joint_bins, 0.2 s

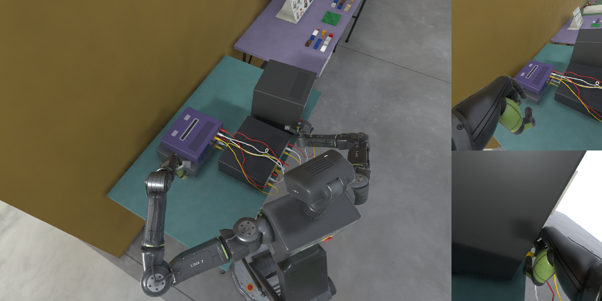R joints 61 49 -101 80 6 -68 138, 575 -419 32, 43 -15 -89, 46 -81 36, 0, tips 12 36 105, 19 56 107, 7 45 62, -10 43 56, -22 42 51. L joints 77 95 -49 118 107 -71 36, 378 334 420, 0 -42 -91, -100 1 0, 11, tips 18 -29 106, 17 -65 107, 6 -43 74, -10 -40 66, -21 -39 60. Torso joints 452. Base. Camera -138 370 1391, 47 -20 -86, -39 -92 0

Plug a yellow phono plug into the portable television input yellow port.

129 135 126 134 123 135 124 0 128 128 128 128 128 128 128 128 128 128 128 128 128 128 128 128 128 128 128 128 128 128 28 128 128 128 128 128 128 128 128 128 128 128 128 128 128 128 128 128 128 128
